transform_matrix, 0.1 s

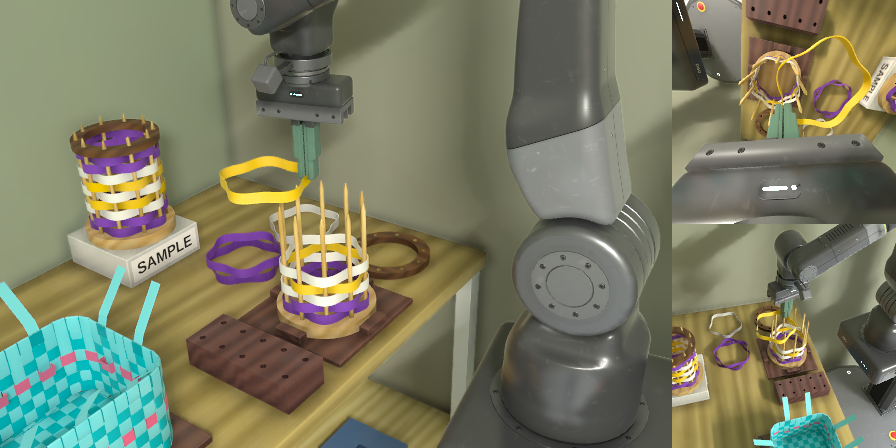R 425 -92 218, 1 0 -100, 99 11 1, 0. Camera -23 680 613, 41 -78 -47, -89 -45 -4
matrix: -0.109 0.994 0.008 0.425 0.994 0.109 0.003 -0.092 0.002 0.008 -1.000 0.218; gripper: 0.000

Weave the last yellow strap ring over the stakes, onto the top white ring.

matrix: -0.095 0.995 0.005 0.377 0.995 0.095 0.003 -0.109 0.002 0.005 -1.000 0.218
